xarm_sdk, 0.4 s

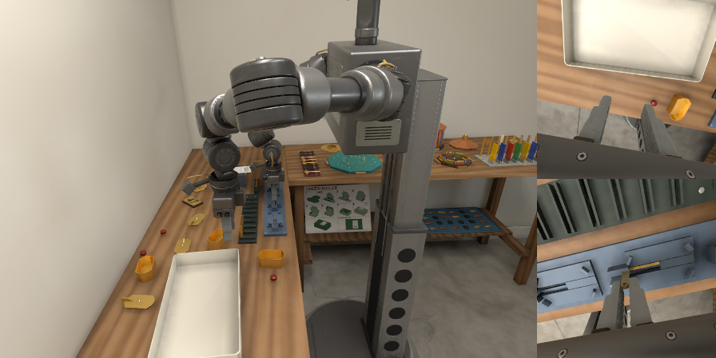R 332 -216 70, 0 0 -100, 0 -100 0, 9. L 441 340 284, 1 0 -100, 0 -100 0, 40. Base. Camera 318 1044 762, 3 -90 -43, -100 -1 -4
right.set_servo_cartesian([331.8, -215.9, 70.0, -179.9, -0.2, 0.0])
right.set_gripper_position(69)
left.set_servo_cartesian([440.7, 340.1, 284.1, 180.0, -0.3, -0.2])
left.set_gripper_position(307)
base.move(0.0, 0.0, 0.0)

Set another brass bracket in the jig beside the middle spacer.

right.set_servo_cartesian([331.9, -215.8, 68.8, -179.9, -0.3, 0.0])
right.set_gripper_position(162)
left.set_servo_cartesian([440.7, 340.3, 284.0, 180.0, -0.3, -0.2])
